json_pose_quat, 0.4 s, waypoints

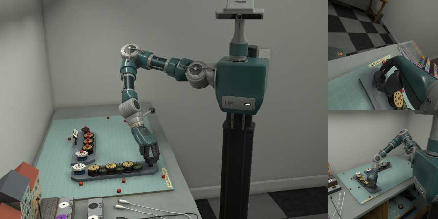R 316 -299 58, 0 0 -100, 49 87 0, 35, tips 15 20 124, 24 72 125, 7 70 125, -10 42 60, -22 40 55. Base. Camera 1489 213 702, -89 -34 -32, -35 94 -1
{"arm": {"position": [0.316, -0.299, 0.058], "rotation": [0.001, 0.252, 0.968, 0.000], "gripper": 0.035, "thumb": [0.015, 0.020, 0.124], "index": [0.024, 0.072, 0.125], "middle": [0.007, 0.070, 0.125], "ring": [-0.010, 0.042, 0.060], "little": [-0.022, 0.040, 0.055]}, "base": [0.000, 0.000, 0.000]}

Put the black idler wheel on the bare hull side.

{"arm": {"rotation": [0.001, 0.254, 0.967, 0.001], "gripper": 0.040, "thumb": [0.015, 0.018, 0.124], "index": [0.024, 0.074, 0.126], "middle": [0.007, 0.072, 0.125], "little": [-0.021, 0.040, 0.055]}}
